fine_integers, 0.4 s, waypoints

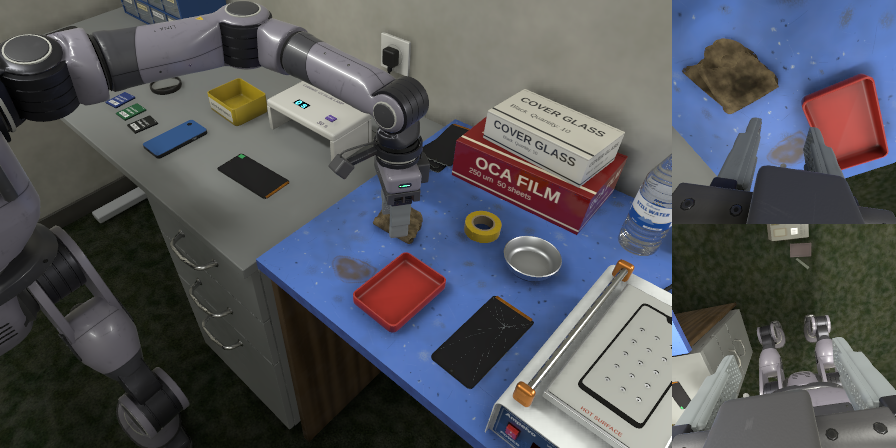R 403 11 392, 0 0 -100, 0 -100 0, 94. L 415 572 84, 0 0 -100, 81 -59 0, 45. Camera 798 97 667, -53 48 -70, 70 71 -5
40305,1078,39184,-31414,-12,2,9400,41486,57201,8370,27968,14228,20,4496

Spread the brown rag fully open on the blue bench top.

40311,1078,39183,-31415,-10,1,9400,40005,61066,8040,29778,9897,137,5294
